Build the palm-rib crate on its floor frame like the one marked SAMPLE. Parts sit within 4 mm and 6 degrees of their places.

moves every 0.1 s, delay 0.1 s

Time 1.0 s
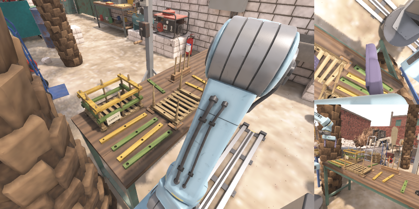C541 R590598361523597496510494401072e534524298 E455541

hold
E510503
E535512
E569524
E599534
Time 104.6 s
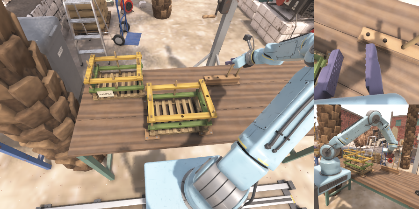C554 R602629408456565563582499558034e602549312 E494554

R541504520500510500500
R535505517500508500500
R525506512501506500500
R516507508501504500500e508512503
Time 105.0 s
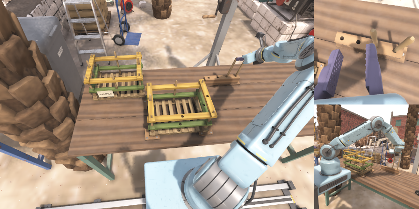C554 R621630416465565568589500546034e605557318 E494554

R507504504
R502502501
hold
hold
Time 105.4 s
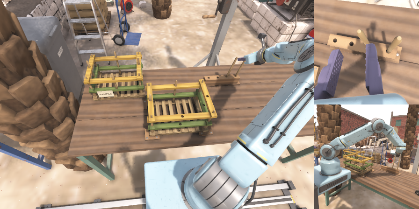C554 R625632418468564570591499542034e608561319 E494554

R497508507
R494516515
R492521520
R491520519
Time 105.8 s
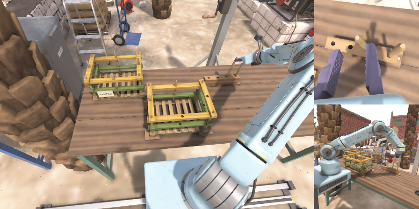C554 R623637422468564569590499543034e607564321 E494554

R491517513
R492512506500501500466
R495506501
R497502500
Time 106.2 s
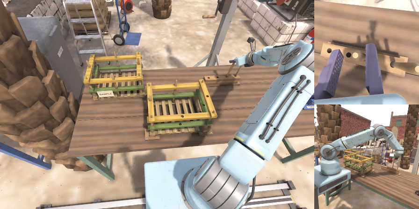C554 R620643427468564570591499542031e607570327 E494554

R499500500
hold
hold
hold
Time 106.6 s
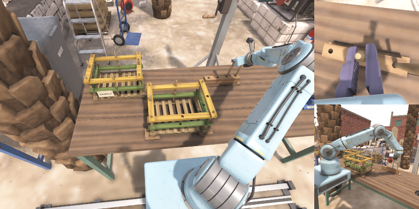C554 R619644427468564570591500542011e606570327 E494554

R501500500500500499500
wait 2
R501488500
R501474500
R500459499
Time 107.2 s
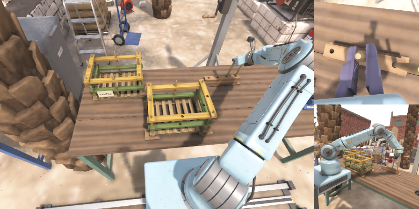C554 R619642427468564569591500542011e606569327 E494554

R498451498
R491451489500498500500
R481457479500496500500e490465476
R474466469500495500500
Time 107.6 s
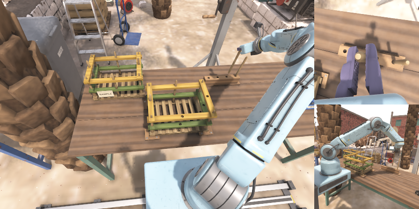C554 R617620424467565569590499543010e600557322 E494554

R470473463500494500500
R467476461500493500500
R467477461500493501500
R467477461500494501500
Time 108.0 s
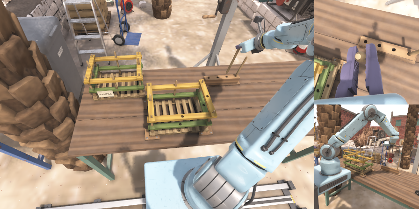C554 R603608408462564566586499551010e594541309 E494554

R468477461500494500500
R467477460500493500500
R467477460500493501500
R467477461500494501500
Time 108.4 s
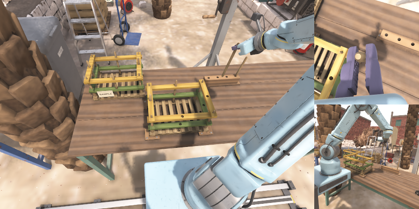C554 R589598391456564563581499559010e584528295 E494554

R467477461500494500500
R468477461500493500500
R468478461500493501500
R468488462500494501500
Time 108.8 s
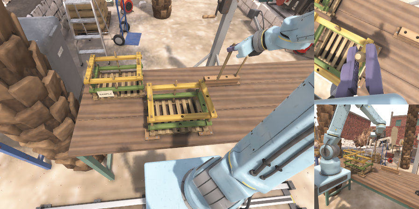C554 R574587374450564559575499566010e569519281 E494554

R471501465500495500500
R482519479500496500500
R493532491
R500531499
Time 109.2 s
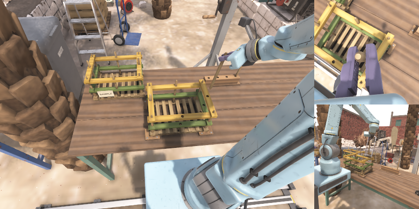C554 R565589363447564556571498570010e557515273 E494554

R500521500
R500510500
hold
hold
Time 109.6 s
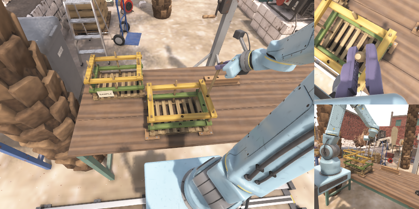C554 R564599363446563555571499571010e562516276 E494554

R500500500
hold
R500501499499500500500
R500503499498500500500
R500508500
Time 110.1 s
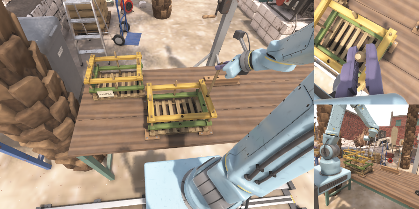C554 R564599363446564555571499571010e563516276 E494554

R500513500
R500519500e515505506
R500523500e518506508
R500528500e521508512
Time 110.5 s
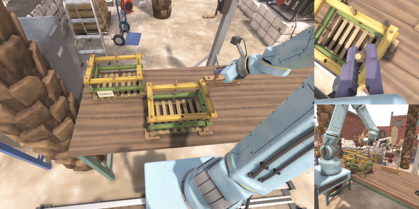C554 R564604363446564554571500571010e567517278 E494554

R500531500e523510515
R500530500e522510514
R500526500e520510513
R500524499e519510512
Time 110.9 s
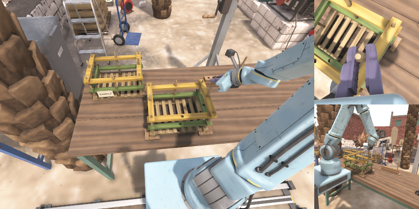C554 R564618363446564554571500571010e576521284 E494554

R500525500e520512513
R500528500e522515515
R500530500e524517517
R500526500e521516515
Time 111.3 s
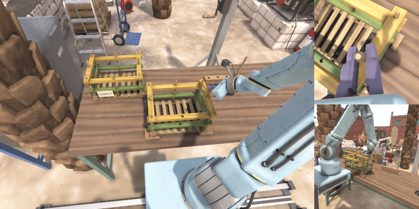C554 R564630363446564554571500571010e586527290 E494554

R500521500e516513512
R500516499e512510509
R500512499e509508506
R500506500e505504503
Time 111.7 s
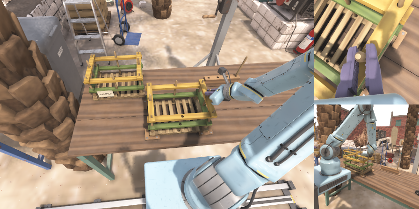C554 R564639362446564554571500571010e593533296 E494554

hold
hold
hold
R501500501500500500524
hold
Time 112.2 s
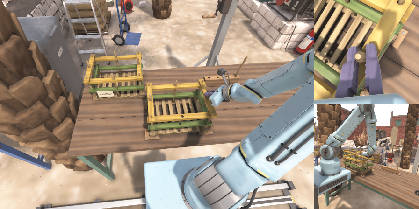C554 R564640363446564554571500571010e595534297 E494554

R501499501
R501496501
R501487501
R501477501
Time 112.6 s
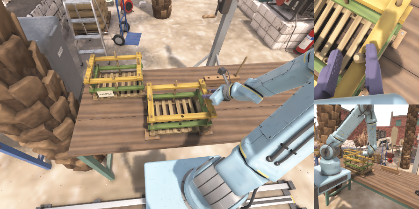C554 R564639363446564554571500571034e594534296 E494554

R506467505
R513464511500502500500
R525476520500504500500
R535491528501505500500
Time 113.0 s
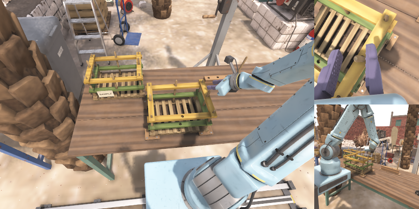C554 R569625367447565555572500569035e586527290 E494554

R540501532501505500500
R541503532500505500500
R541504532500506500500
R541505532501506500500
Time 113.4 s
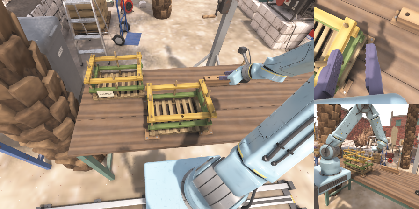C554 R587625380452564559577500563034e591532295 E494554

R541505532501506500500
R542504532501506500500
R541504532500506500500
R541504532500506500500
